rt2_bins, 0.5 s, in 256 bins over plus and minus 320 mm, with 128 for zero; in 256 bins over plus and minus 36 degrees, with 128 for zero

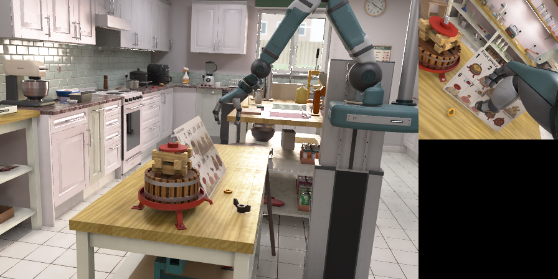R 109 -488 294, 0 0 -100, 7 -100 0, 50, tips 15 14 124, 22 79 125, 4 79 125. Base. Camera 1544 -230 531, -95 -22 -21, -23 97 4

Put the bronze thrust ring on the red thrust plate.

0 128 129 121 128 128 128 108 128 127 128 128 129 128 128 129 128 128 128 128
